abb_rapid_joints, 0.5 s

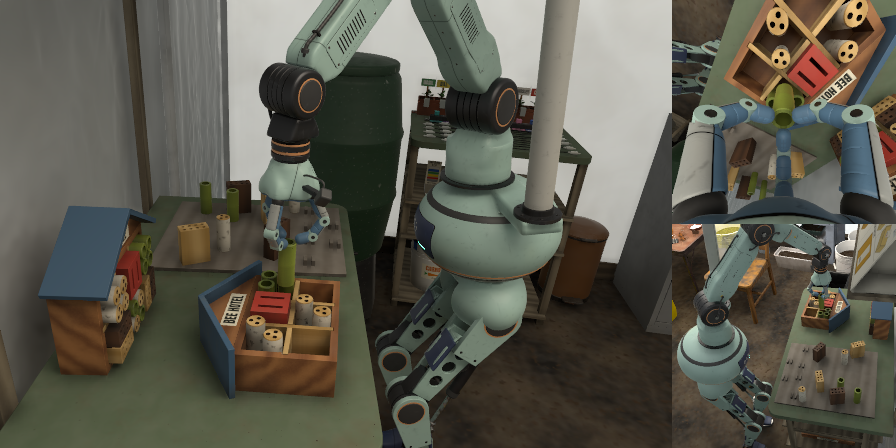R joints -39 30 97 -6 47 40, 393 327 173, 0 0 -100, 100 6 0, 23, tips 0 -20 132, 17 9 132, -17 9 132. Torso joints 286. Base. Camera 407 1110 581, -11 -90 -43, -99 9 7
MoveAbsJ [-39.1,30.3,97.3,-6.2,46.9,39.8], vmax, fine, tool0;
g_MoveTo 22.8;
Set_thumb [0.0,-20.2,132.3];
Set_index [16.8,8.9,132.0];
Set_middle [-16.6,9.1,132.0];
Set_torso [286.0];
Set_base [0.0,0.0,0.0];

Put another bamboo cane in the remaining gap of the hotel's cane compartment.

MoveAbsJ [-37.9,32.9,97.9,-5.7,43.7,38.5], vmax, fine, tool0;
g_MoveTo 7.9;
Set_thumb [0.0,-16.2,130.1];
Set_index [10.2,6.4,128.3];
Set_middle [-11.4,4.5,128.0];
Set_base [-0.1,-0.1,0.0];
